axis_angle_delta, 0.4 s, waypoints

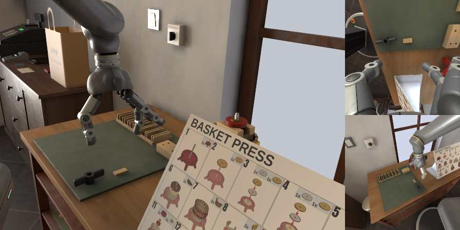R 400 248 960, 5 -13 -99, 96 28 1, 106, tips 0 -65 176, 30 123 159, 0 63 178, -30 124 158. Base. Camera 345 -508 1316, 25 89 -38, 97 -26 3

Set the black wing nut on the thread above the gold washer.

position: -7.6 1.0 -8.3; rotation: -0.16 -0.01 0.99 12.9; gripper: 10.6; thumb: 0.0 -0.1 0.0; index: 0.0 0.2 -0.2; middle: 0.0 0.0 0.0; ring: 0.0 0.1 -0.1
base: 0.0 0.0 0.0
